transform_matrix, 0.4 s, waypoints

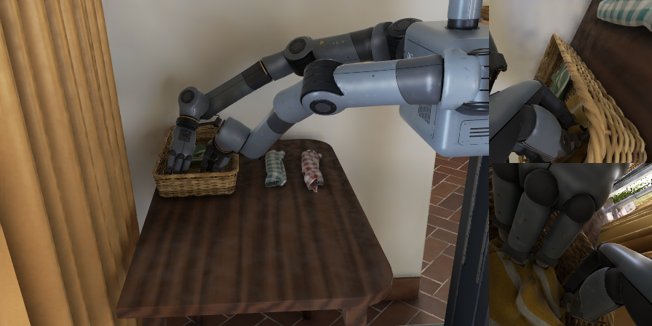R 714 -258 47, 33 -5 -94, 1 100 -4, 0, tips 18 40 123, 24 53 125, 6 49 126, -13 47 121. L 618 -258 46, 43 -12 -90, 2 99 -13, 0, tips 16 -36 124, 24 -53 125, 6 -53 126, -13 -48 121. Base. Camera 538 1063 648, -1 -92 -40, -100 3 -4
right matrix: -0.943 0.013 0.332 0.714 -0.003 0.999 -0.046 -0.258 -0.332 -0.045 -0.942 0.047; gripper: 0.000; thumb: 0.018 0.040 0.123; index: 0.024 0.053 0.125; middle: 0.006 0.049 0.126; ring: -0.013 0.047 0.121
left matrix: -0.904 0.018 0.428 0.618 -0.038 0.992 -0.124 -0.258 -0.427 -0.128 -0.895 0.046; gripper: 0.000; thumb: 0.016 -0.036 0.124; index: 0.024 -0.053 0.125; middle: 0.006 -0.053 0.126; ring: -0.013 -0.048 0.121
base: 0.000 0.000 0.000

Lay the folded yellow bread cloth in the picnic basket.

right matrix: -0.942 0.013 0.334 0.715 0.000 0.999 -0.038 -0.256 -0.335 -0.036 -0.942 0.042; thumb: 0.021 0.068 0.109; index: 0.023 0.034 0.116; middle: 0.006 0.038 0.119; ring: -0.012 0.047 0.121
left matrix: -0.901 0.014 0.433 0.618 -0.033 0.994 -0.101 -0.256 -0.432 -0.106 -0.896 0.042; thumb: 0.021 -0.069 0.108; index: 0.023 -0.032 0.116; middle: 0.006 -0.041 0.120; ring: -0.013 -0.047 0.120
